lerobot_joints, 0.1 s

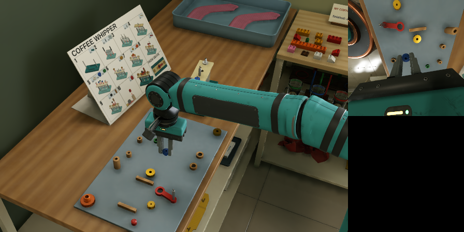R joints 29 -2 106 1 76 74, 557 -274 124, 0 1 -100, 98 -22 0, 19. Camera 458 527 980, 7 -74 -67, -100 -10 1
{"j1.pos": 29.1, "j2.pos": -2.3, "j3.pos": 106.0, "j4.pos": 0.6, "j5.pos": 76.1, "j6.pos": 73.5, "grip.pos": 18}

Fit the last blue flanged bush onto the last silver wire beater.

{"j1.pos": 35.1, "j2.pos": -0.1, "j3.pos": 102.3, "j4.pos": 0.1, "j5.pos": 77.6, "j6.pos": 67.7, "grip.pos": 0}
